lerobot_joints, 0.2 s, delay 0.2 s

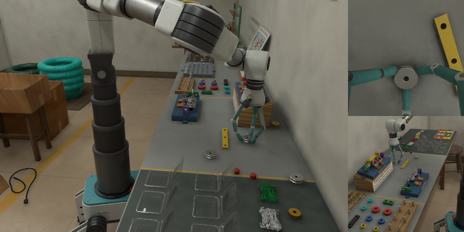R joints 75 54 -103 105 72 -68 -54, 532 -281 13, 0 0 -100, -34 94 0, 33, tips 0 -23 198, 20 12 199, -20 12 199. Torso joints 397. Base. Camera 102 -1157 544, 15 89 -42, 99 -16 0
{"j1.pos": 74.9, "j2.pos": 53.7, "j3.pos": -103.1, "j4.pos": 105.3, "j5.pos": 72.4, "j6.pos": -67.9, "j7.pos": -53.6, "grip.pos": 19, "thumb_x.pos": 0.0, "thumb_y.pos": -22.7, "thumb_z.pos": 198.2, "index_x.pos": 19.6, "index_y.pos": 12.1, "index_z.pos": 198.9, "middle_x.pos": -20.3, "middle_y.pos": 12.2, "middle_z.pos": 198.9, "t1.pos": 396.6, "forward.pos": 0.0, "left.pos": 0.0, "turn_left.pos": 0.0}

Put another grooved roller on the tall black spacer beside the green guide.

{"j1.pos": 78.4, "j2.pos": 55.2, "j3.pos": -102.2, "j4.pos": 109.0, "j5.pos": 74.8, "j6.pos": -71.4, "j7.pos": -52.7, "grip.pos": 11, "thumb_x.pos": 0.0, "thumb_y.pos": -6.2, "thumb_z.pos": 193.1, "index_x.pos": -2.7, "index_y.pos": -1.7, "index_z.pos": 190.2, "middle_x.pos": 2.8, "middle_y.pos": -0.9, "middle_z.pos": 190.2, "t1.pos": 397.1, "forward.pos": 0.2, "left.pos": -0.1, "turn_left.pos": 0.0}
